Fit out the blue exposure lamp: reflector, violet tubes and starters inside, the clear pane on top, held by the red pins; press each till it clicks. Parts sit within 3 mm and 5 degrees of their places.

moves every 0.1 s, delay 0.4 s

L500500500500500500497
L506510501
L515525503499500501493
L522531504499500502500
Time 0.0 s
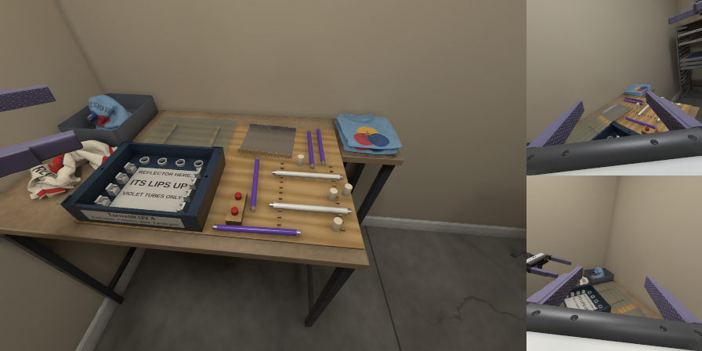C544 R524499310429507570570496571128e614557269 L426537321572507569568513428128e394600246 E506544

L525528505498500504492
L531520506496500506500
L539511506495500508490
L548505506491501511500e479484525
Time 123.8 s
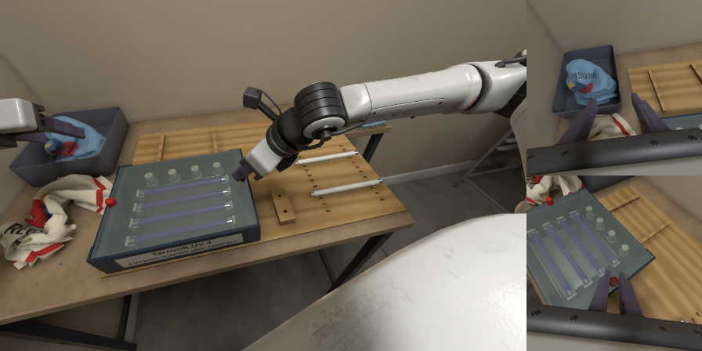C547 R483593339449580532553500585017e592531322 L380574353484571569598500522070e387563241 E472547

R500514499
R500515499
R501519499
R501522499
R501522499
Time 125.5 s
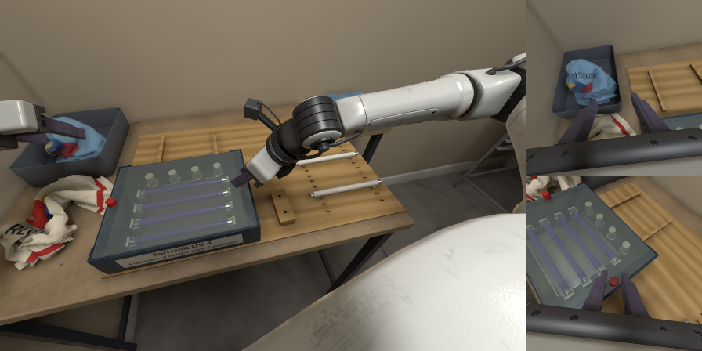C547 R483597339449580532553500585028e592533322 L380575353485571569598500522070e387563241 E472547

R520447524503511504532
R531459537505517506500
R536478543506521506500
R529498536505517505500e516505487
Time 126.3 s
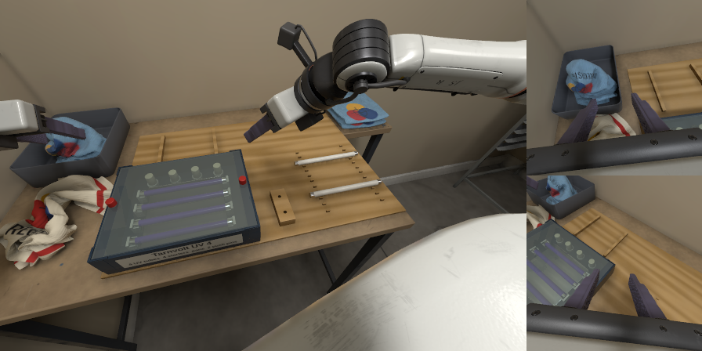C547 R499573358455572554577500564060e603528314 L380574353485571569598500522070e387563241 E472547

hold
hold
hold
hold
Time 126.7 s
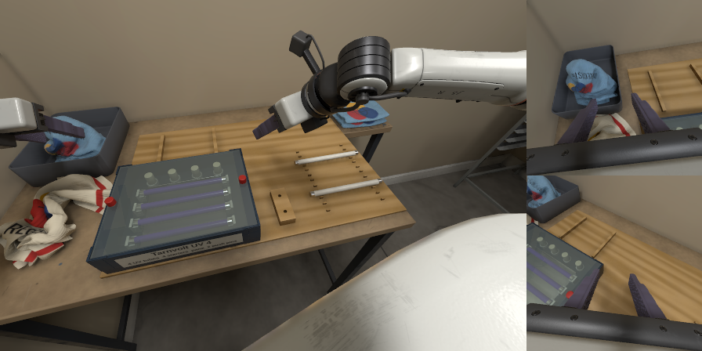C547 R501575360456571555578500562060e605529313 L380574353485571569597500522070e387563241 E472547

hold
hold
hold
hold
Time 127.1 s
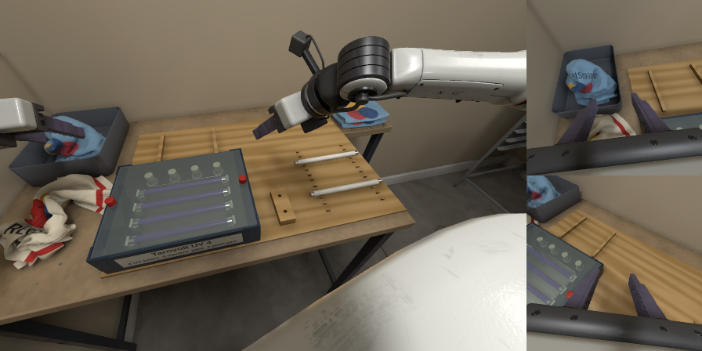C547 R501575360456571555578500562060e605529313 L380574353485571569598500522070e387563241 E472547

hold
hold
hold
hold
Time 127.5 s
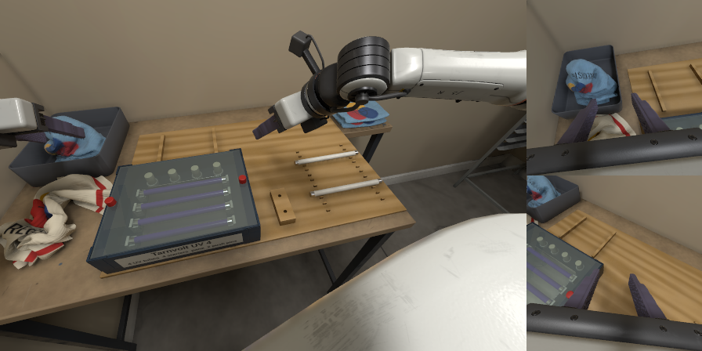C547 R501575360456571555578500562060e605529313 L380574353485571569598500522070e387563241 E472547

done
